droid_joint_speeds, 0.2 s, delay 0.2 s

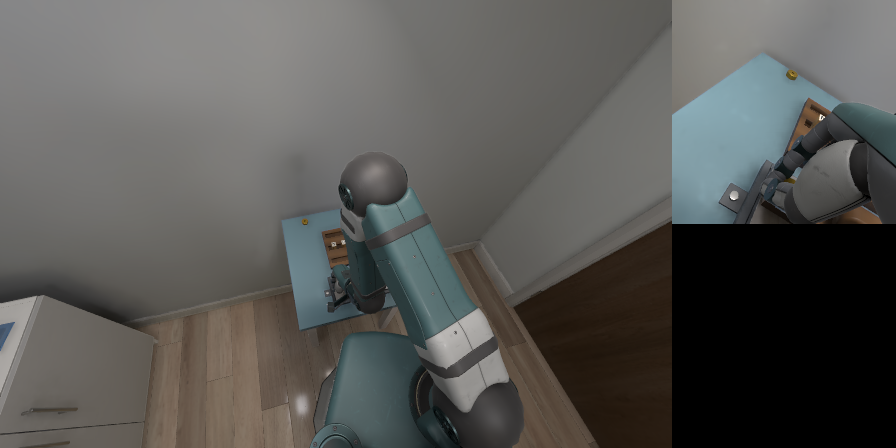R joints -42 56 139 -56 20, 318 276 55, -7 22 -97, 90 44 4, 0, tips 20 43 121, 19 51 124, 7 45 62. Torso joints 760. Base. Head 14 56. Camera 4 196 899, 54 14 -83, 25 -97 0

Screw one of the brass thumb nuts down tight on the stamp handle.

[-0.12, -0.01, -0.01, 0.03, 0.01, 0.84, -0.009, -0.122, 0.025, -0.011, 0.129, 0.030, 0.000, 0.004, 0.026, 0.000, 0.002, 0.000, -0.01, 0.00, 0.00]
